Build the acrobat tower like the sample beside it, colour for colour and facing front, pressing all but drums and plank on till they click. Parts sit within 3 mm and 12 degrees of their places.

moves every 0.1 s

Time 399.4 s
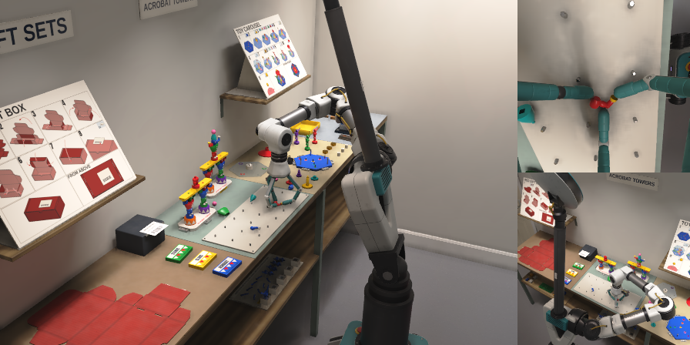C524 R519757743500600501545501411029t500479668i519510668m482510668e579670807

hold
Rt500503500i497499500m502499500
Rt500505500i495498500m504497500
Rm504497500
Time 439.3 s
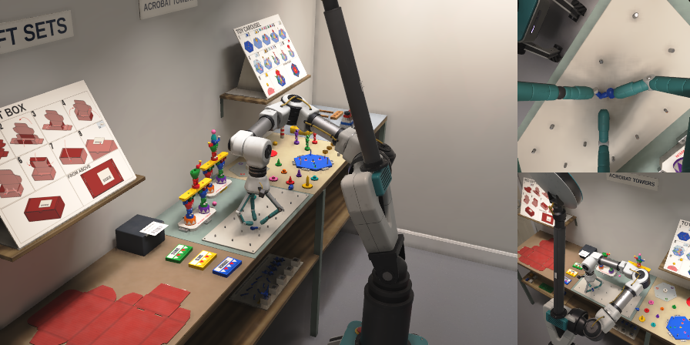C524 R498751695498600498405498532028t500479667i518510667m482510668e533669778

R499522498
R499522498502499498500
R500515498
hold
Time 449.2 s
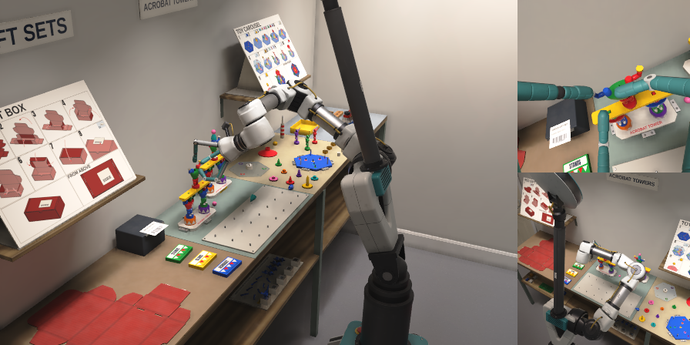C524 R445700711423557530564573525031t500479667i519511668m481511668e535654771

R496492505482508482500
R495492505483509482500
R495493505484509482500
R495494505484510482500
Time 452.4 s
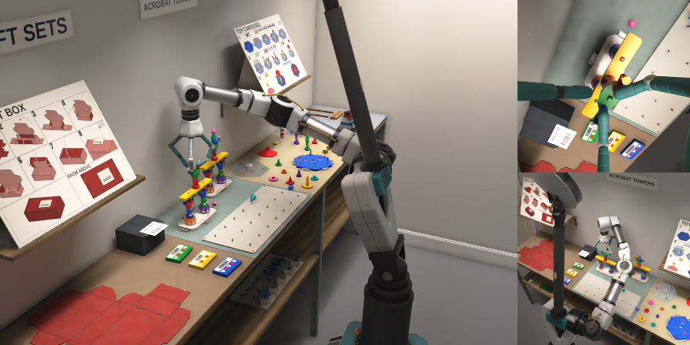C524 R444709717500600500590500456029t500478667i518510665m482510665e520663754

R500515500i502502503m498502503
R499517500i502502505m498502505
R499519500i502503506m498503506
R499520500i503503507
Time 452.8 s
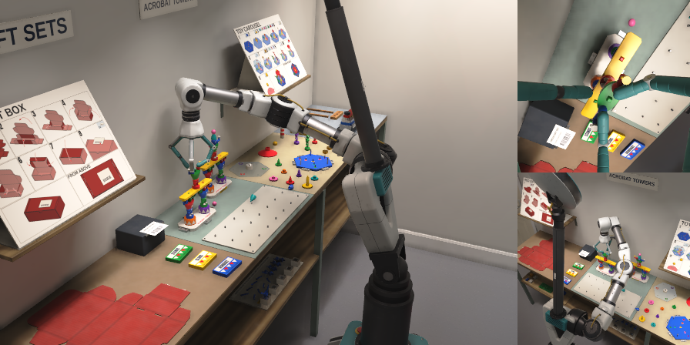C524 R444709717500600499590500456029t500478667i518509663m482509663e520664755

R498522500i503504508m497504507
R498523501i503504509m497504508
R497522501i504505510m497505510
Ri504506511m497506511
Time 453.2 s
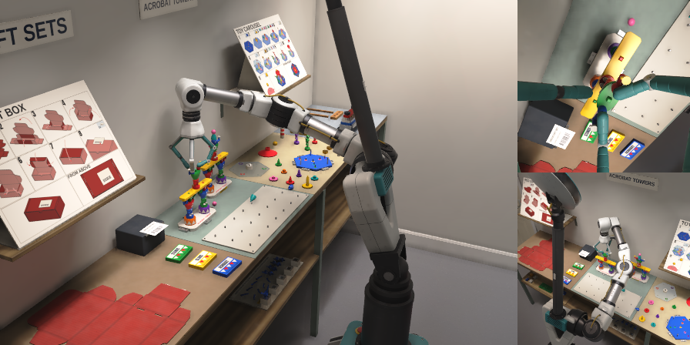C524 R444710717500600499590500456029t500478667i518509662m482509663e520665755

Ri505506512m496506511
Ri505507513m496507512
Ri505507514m495507513
Ri506507515m495507514
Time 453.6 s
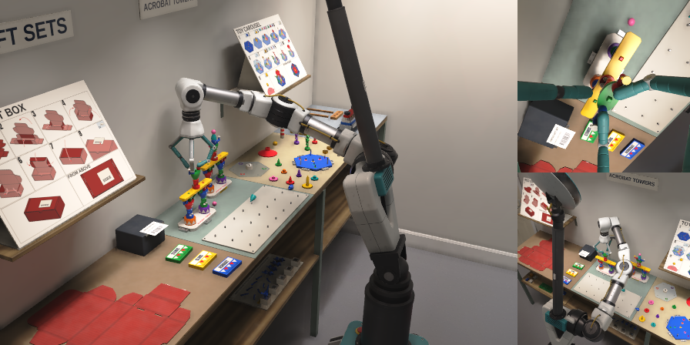C524 R444709717500600499590500456029t500478667i518510664m482510664e520665754

R497524501i506507514m495507514
R497526501i506508513m495508513
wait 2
R497523501
R497520501m494508512
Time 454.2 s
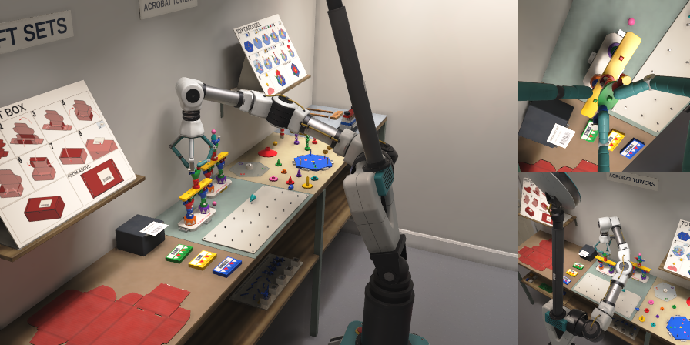C524 R444709717500600499590500456030t500478667i518510665m482510665e520665754

R497517501
R497514501i506508512m494508512
R498511501
R498509500i507507511
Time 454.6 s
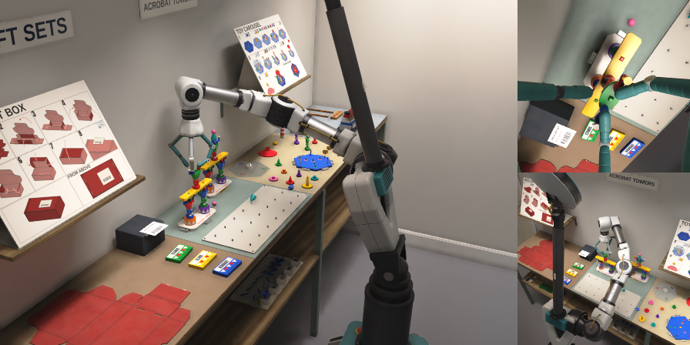C524 R444708717500600499590500456031t500478667i517512668m482512668e520664754

R499506500m494506509
R500504499i508505509m493505508
R500499499
R500494499i509504506m493503505
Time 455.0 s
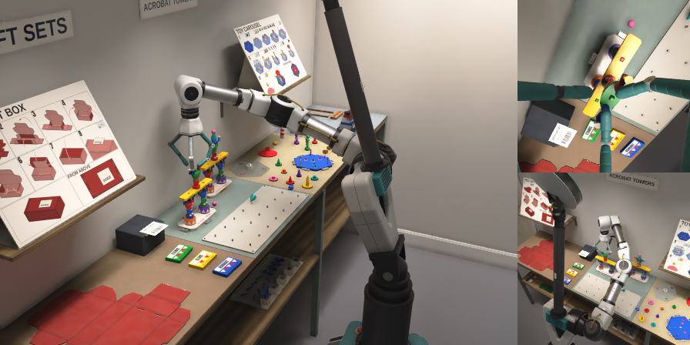C524 R444707717500600500590500456033t500478667i518514672m481514672e520663753

R500489499i509503504
R501486499i507501502m494501502
R502487498i503499499m497499499
R502491498i495496494m504496494
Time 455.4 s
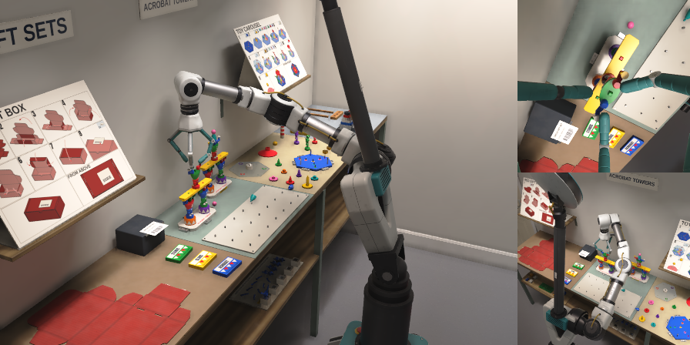C524 R443703717500600500590500456041t500478667i526515674m475515674e520661752

Ri494496493m506496493
Ri495497495
hold
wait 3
R501502499
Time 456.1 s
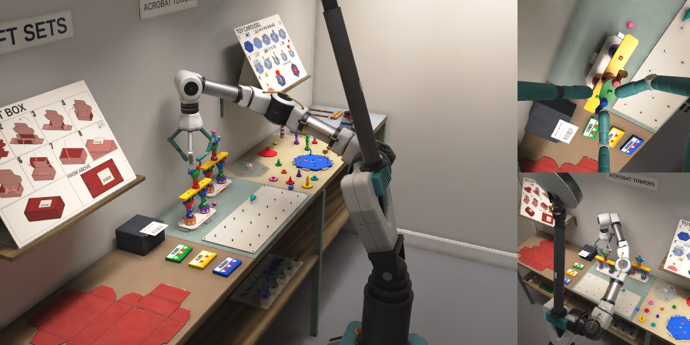C524 R443703717500600500590500456032t500478667i519511667m480512668e521660752

hold
R501502499
hold
hold
hold
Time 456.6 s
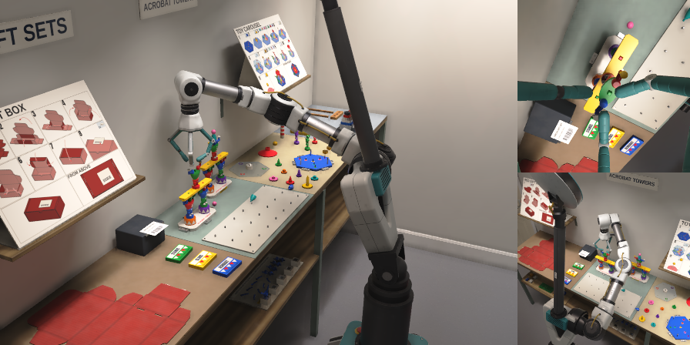C524 R444703717500600500590500456032t500478667i519511667m480512668e521661752

R503505497t500497500i503502500m498501500
R506510496
R508515495i502501500m498501500
R508518495
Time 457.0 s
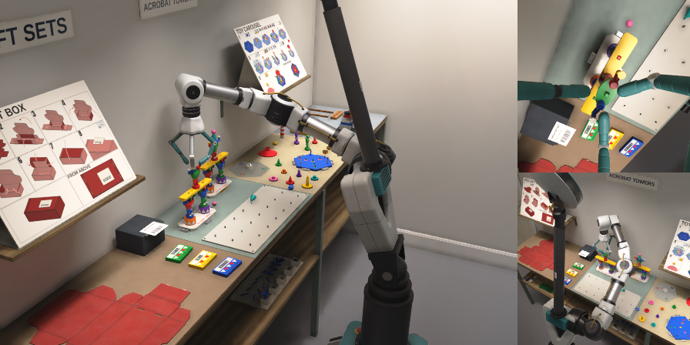C524 R445706717500600500590500456038t500475667i522513667m478513668e521662754

R506520496
R505520497
R503520498
R502518498
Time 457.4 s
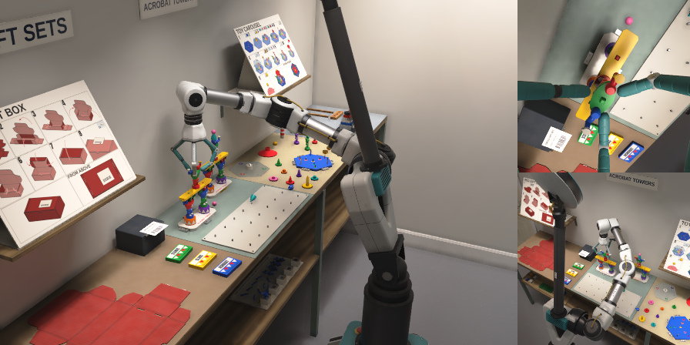C524 R446713716500600500590500456038t500475667i522513667m478513668e521665757

R502513498
hold
hold
Rt500502500i498499500m502498500
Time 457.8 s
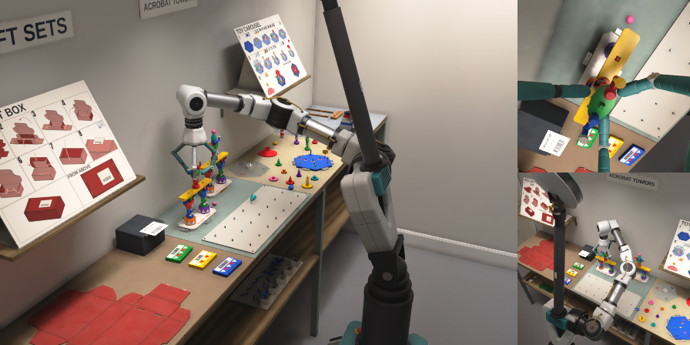C524 R446715716500600500590500456038t500475667i522513667m478513668e521667759

Rt500505500i496498500m504497500
Ri496498500m504497500
Rt500505500i496498500m505498500
Rt500499500i496497500m500500499
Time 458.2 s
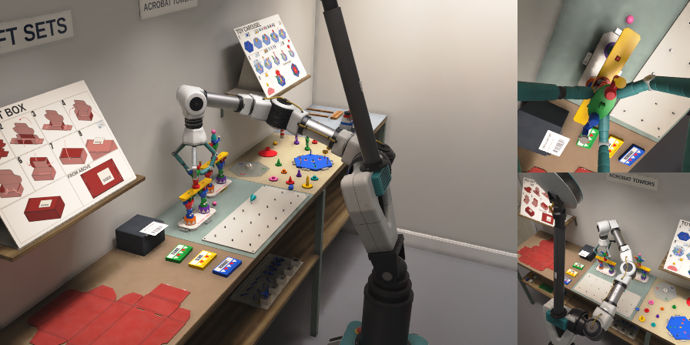C524 R446715716500600500590500456028t500480668i518511668m482511668e521667759

Rt500501499i499499499m502499499
Rt500505497i496497497m505496497
Rt500507496i495497496m507495496
Rt500506497i494497497m506496497
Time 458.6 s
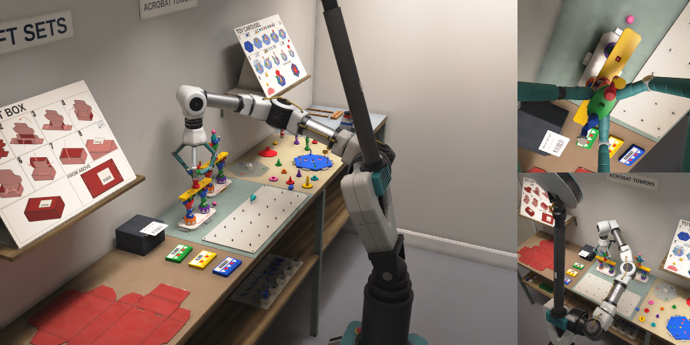C524 R446715716500600500590500456026t500480666i517510666m484510667e521667759

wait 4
R501497499
hold
hold
hold
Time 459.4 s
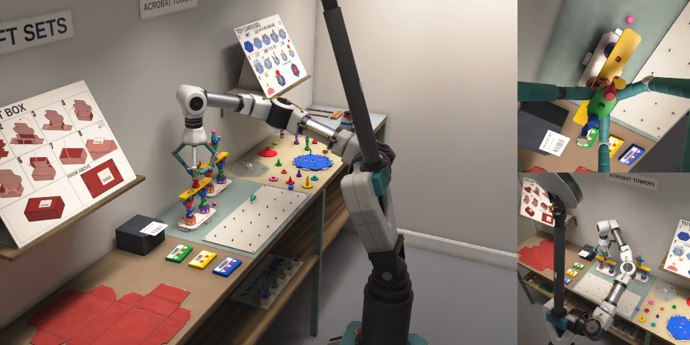C524 R446715716500600500590500456026t500480666i516510666m484510667e521667759

hold
R500496498i496496498m505495498
R501493498
R501490498
R501489499
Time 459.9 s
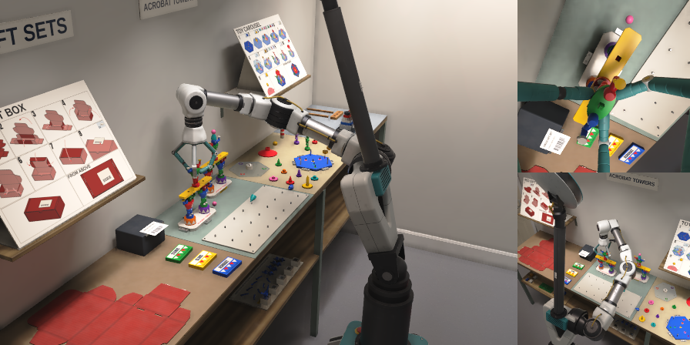C524 R446714716500600500590500456026t500480666i516510666m484509667e521666758

R501491499
Rt500507498i495496498m506495497
Rt500507497i494495497m507494496
Rt500508496i493494496m508493495
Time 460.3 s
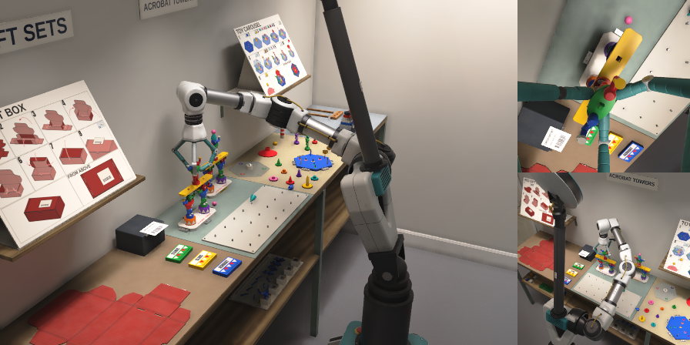C524 R446712716500600500590500456025t500480667i516510666m484509667e521665758

hold
Rm507494496
R501498499500499500500
R501498499500493500500
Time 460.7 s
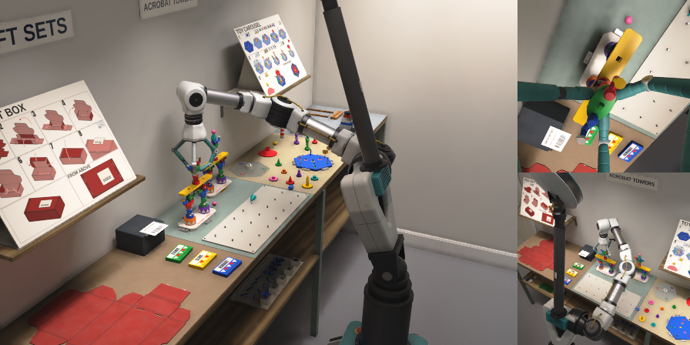C524 R446712716500600500590500456025t500480667i516509666m484509667e521665758

R501498499500484500500
R500499499500471501500
R500499499500459501500
R501499499500447501500
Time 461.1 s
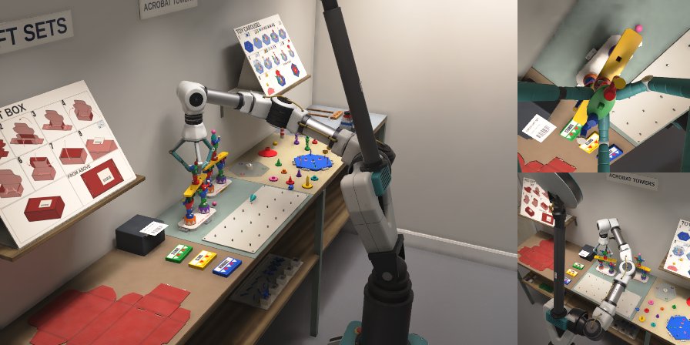C524 R446712716499600500599500485025t500480667i516509666m484509667e521665758

R501499499500437500500
R501499498500431500500
R501499498500428500500
R501499498500427500500e501496498
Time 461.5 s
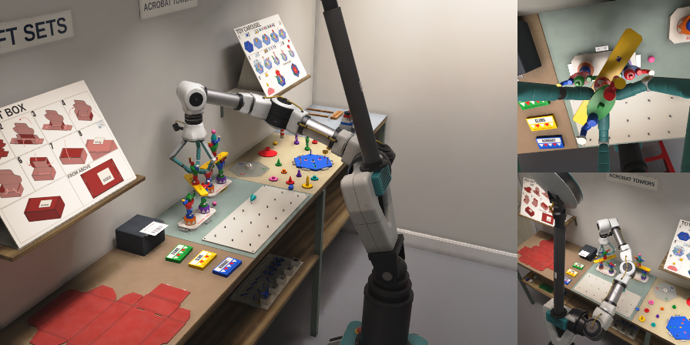C524 R446712716500600499585501552025t500480667i516509666m484509667e521666758

R501499499500427500500
R501498499500426501500
R501498499500426501500
R500499499500426501500t500509495i494494497m506493496
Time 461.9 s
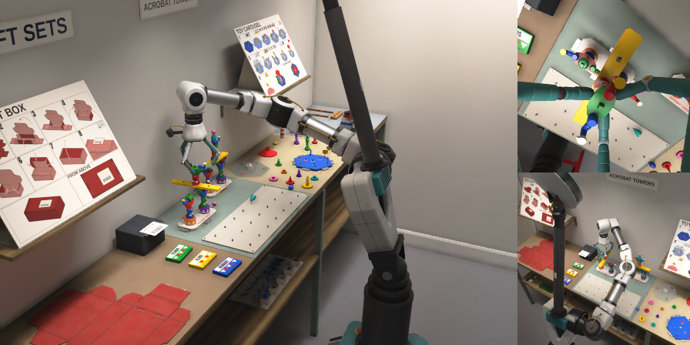C524 R446712716500600499525501597025t500480667i516509666m484509667e521665758

R501499499500426500500
R501499499500427500500
R501499499500428500500
R501499499500432500500
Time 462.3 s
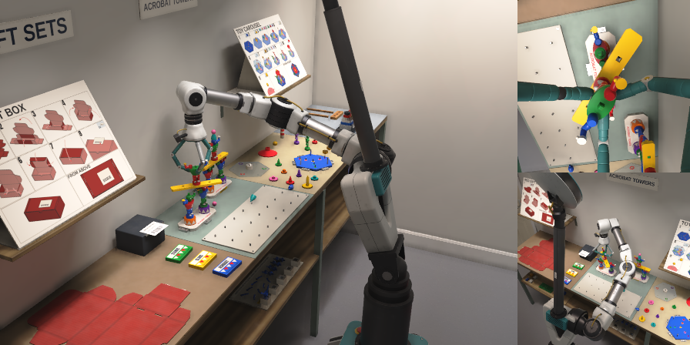C524 R446712716500600499451501587025t500480666i516509666m484509667e521666758

R501498498500439500500
R501498498500450500500
R500499498500462500500
R499499499500476500500
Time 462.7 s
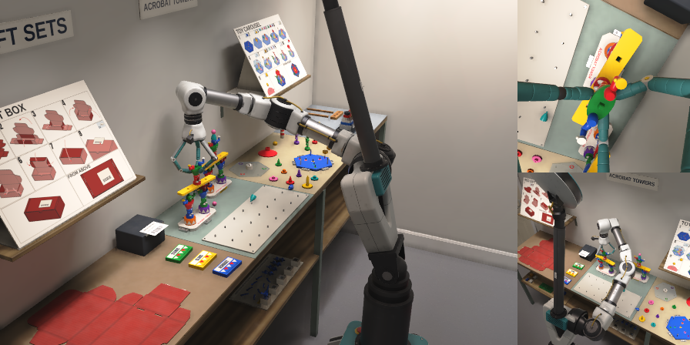C524 R446712716501600499414501551025t500480666i516509666m484509667e521666757

R497499500
hold
hold
hold
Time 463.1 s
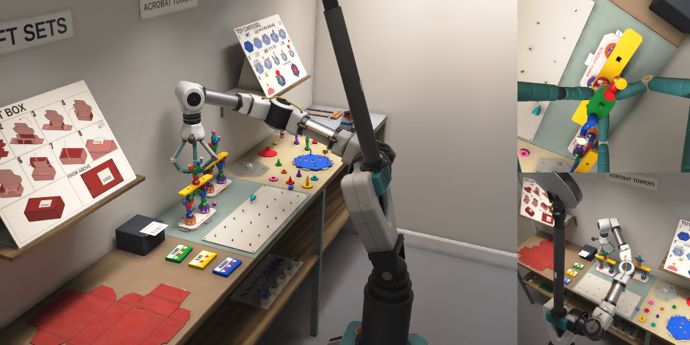C524 R445712716501600499410501545025t500480666i516509666m484509667e520667757

hold
R500500499501499501500
R499501500501498500500
R499504500501497500500
R499506500
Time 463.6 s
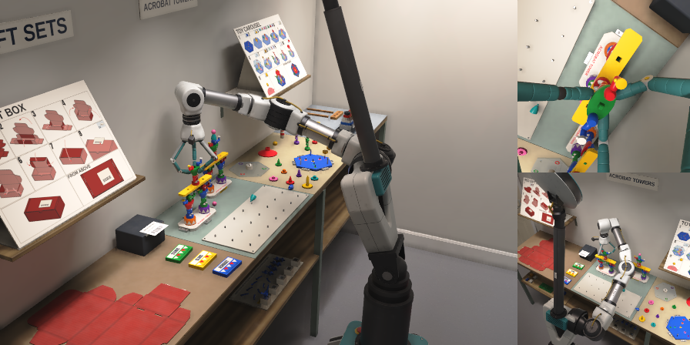C524 R445713717501600500410501543025t500480666i516509666m484509667e520667756

R500507499
R501506499
R501504499
hold
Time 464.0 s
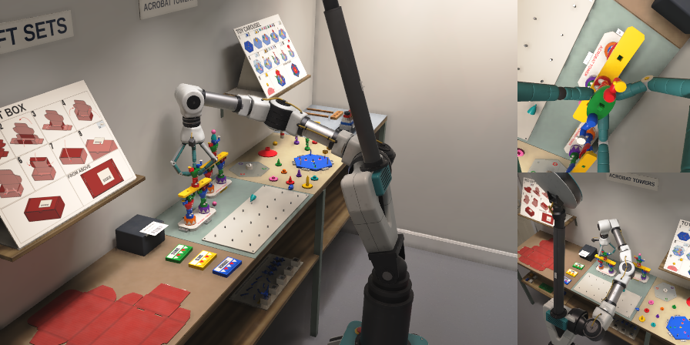C524 R445714717501600500409501542024t500481666i516509666m484509667e520668757

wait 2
R501498499
R501496499
Rt500508496i495494498
R501496498
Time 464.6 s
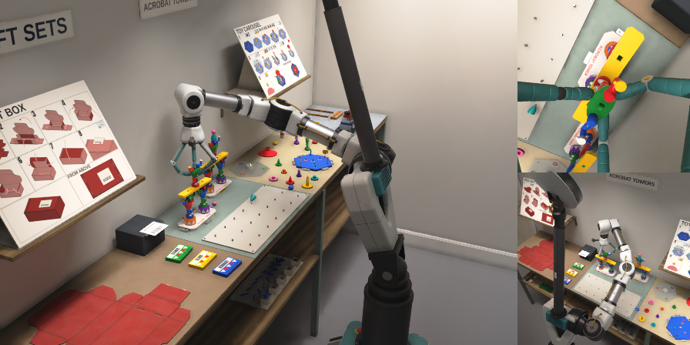C524 R445714717501600500409501542024t500481666i516509666m484509667e520668757

hold
hold
hold
R500499499500500501500
R500500499
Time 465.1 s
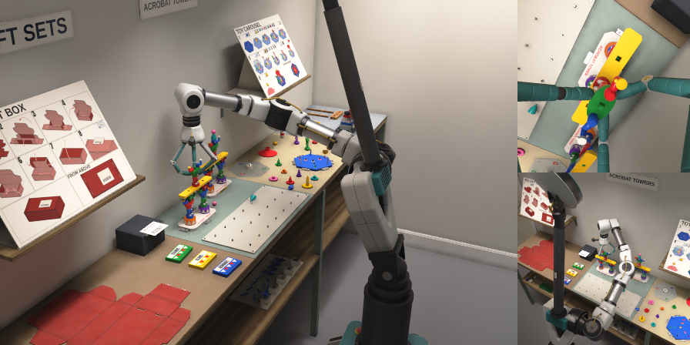C524 R445714717501600500409501542025t500480666i516509667m484509667e520667757

R500502500
R500503499
hold
R500501499
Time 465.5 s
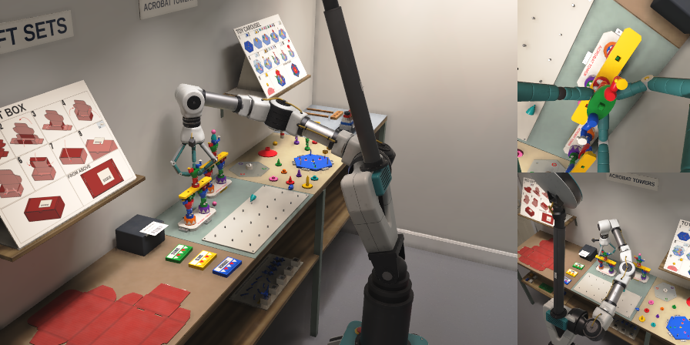C524 R445715717500600500409500542025t500480666i516509667m484509667e520668757

hold
hold
R501501499
R501503499t500506497i496495497m504495497
Rt500502499i499498499m502498499
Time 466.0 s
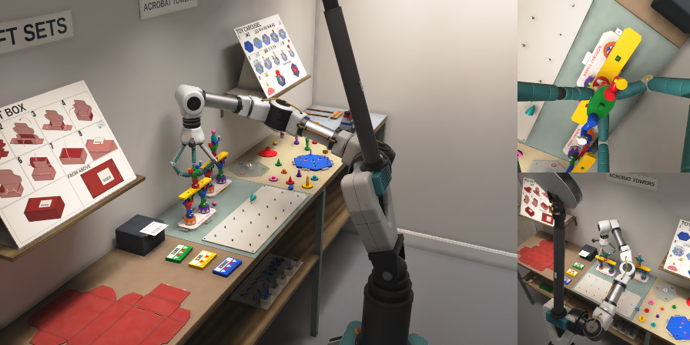C524 R445716717500600500409500542025t500480666i516509667m484509667e520668758

Rt500499500i501500500m499500500
Rt500499500i501501500m499501500
Rt500499500i501501500m498501500
Rt500498500i502501500m498501500
hold
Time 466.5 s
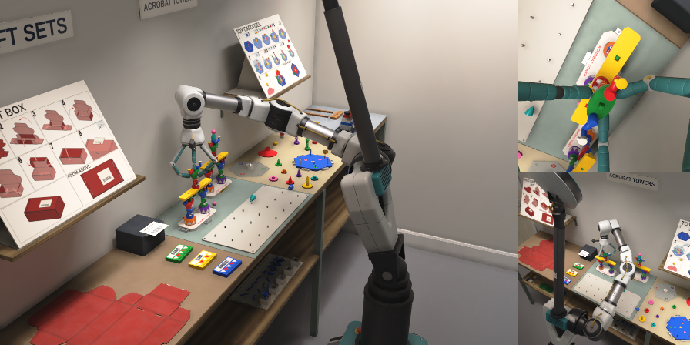C524 R445716717500600500409500542030t500477666i518511667m482510667e520669758

hold
hold
hold
R501491498
R501483498
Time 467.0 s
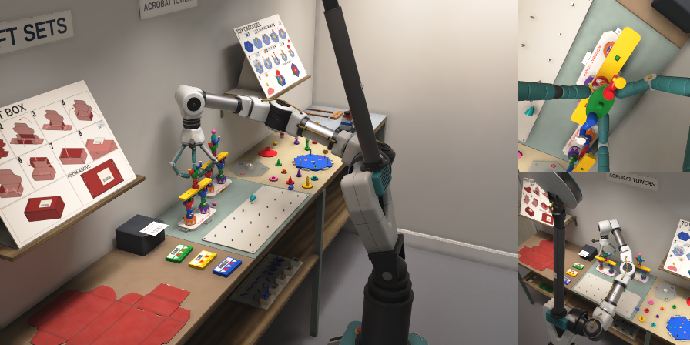C524 R445716717500600500409500542032t500476666i519511667m481511667e520668758

R501474498
R501470499
R504468501m499500500e503480491
R509470504501501500500i501501500m498501500e508476497
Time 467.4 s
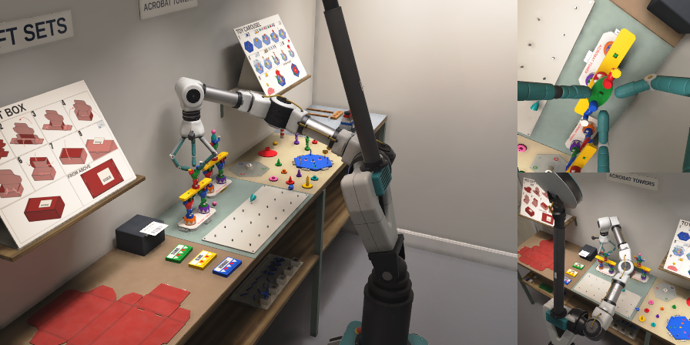C524 R445708717500600500409500542032t500476666i519511667m481511667e520664755

R521475513502503501500t500500501e519472515
R534482522502505501500t500501501i498499500m502499500e529475533
R548494531502507501500i498499499m502499499e536484550
R557506537503509500500t500504498i495497498m505498498e545489558
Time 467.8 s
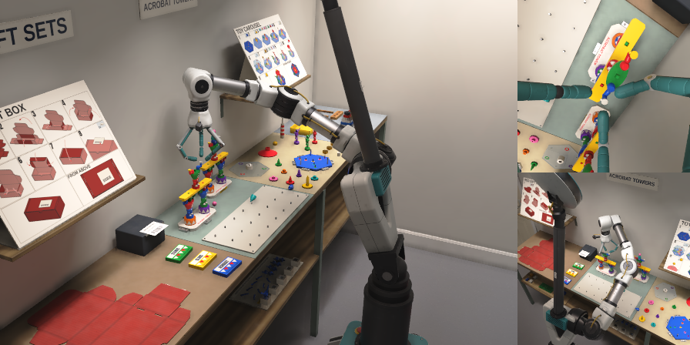C524 R453702723499600502411498546031t500477667i518511667m481510667e528656763

R561517540503510500500t500501500i500500501m501500500e550495561
R563523541503510500500t500503499i497498499m503498499e551499559
R563527540503510500500t500500501i501501501m499501501
R562529539503510500500m499501501
